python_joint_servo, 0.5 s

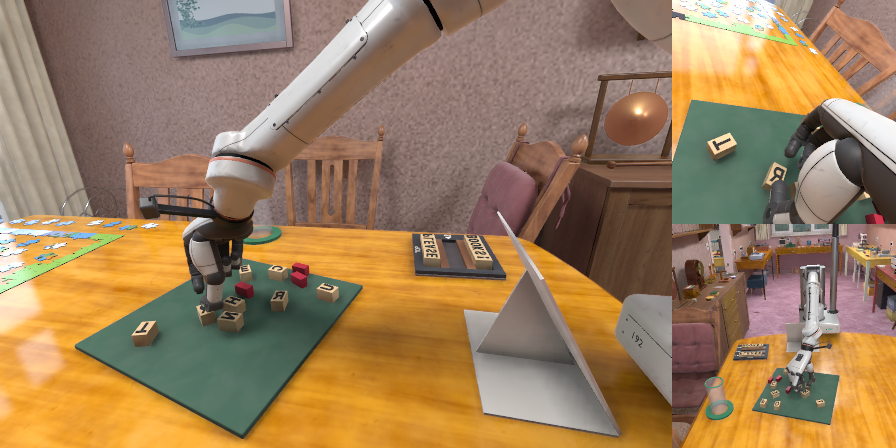R joints 3 46 81 -49 28 69, 835 -77 49, 11 13 -99, 74 -68 -1, 22, tips 24 36 155, 24 97 157, 9 62 106, -14 57 94, -30 55 85. Torso joints 578. Base. Camera 471 361 376, 23 -91 -35, -97 -23 -4
arm.servo_j([0.058, 0.802, 1.410, -0.848, 0.489, 1.213])
arm.gripper.move(0.022)
arm.move_thumb(0.024, 0.036, 0.155)
arm.move_index(0.024, 0.097, 0.157)
arm.move_middle(0.009, 0.062, 0.106)
arm.move_ring(-0.014, 0.057, 0.094)
arm.move_little(-0.030, 0.055, 0.085)
torso.move(0.578)
base.move(0.000, 0.000, 0.000)

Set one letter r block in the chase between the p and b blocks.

arm.servo_j([0.058, 0.821, 1.412, -0.878, 0.469, 1.257])
arm.move_index(0.023, 0.097, 0.157)
arm.move_little(-0.029, 0.055, 0.084)
